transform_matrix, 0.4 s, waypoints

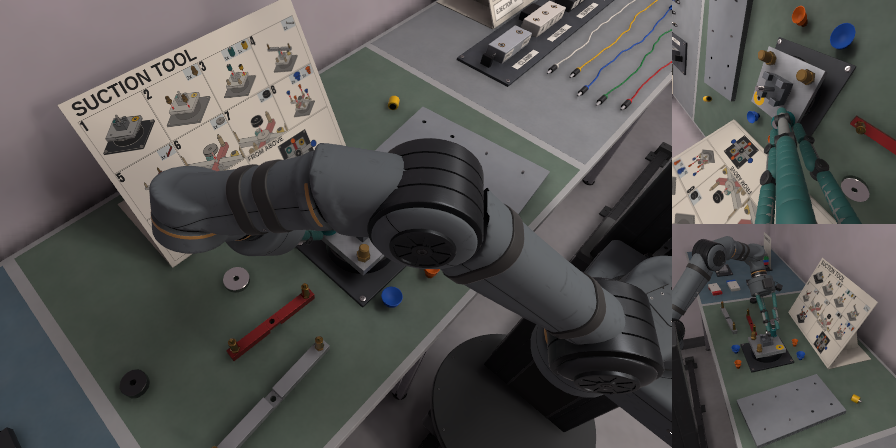R 271 -448 85, -64 -5 -77, 29 91 -30, 29. Camera 550 -136 675, -41 -41 -82, -71 70 0
matrix: -0.711 0.291 -0.640 0.271 0.415 0.909 -0.047 -0.448 0.568 -0.299 -0.767 0.085; gripper: 0.029

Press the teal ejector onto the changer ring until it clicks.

matrix: -0.710 0.291 -0.641 0.270 0.414 0.909 -0.046 -0.448 0.570 -0.298 -0.766 0.082; gripper: 0.000
